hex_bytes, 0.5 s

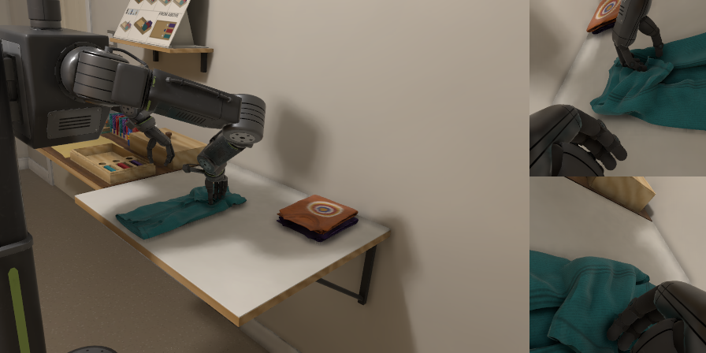R -132 575 1293, 0 100 0, 4 0 100, 26, tips 13 20 104, 18 59 105, 4 59 105, -10 59 102, -23 61 91. L -323 496 1394, -10 99 -1, -99 -10 -6, 34, tips 13 -16 104, 18 -62 105, 3 -63 105, -10 -63 102, -23 -64 92. Base. Camera 1385, 2 35 94, 100 -7 0

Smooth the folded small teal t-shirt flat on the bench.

7F77E569B85780A857AB180080080080080080080080080080080080080080080081E7A97CF7E281A78F934800800800800800800800800800800800800800800800800800800
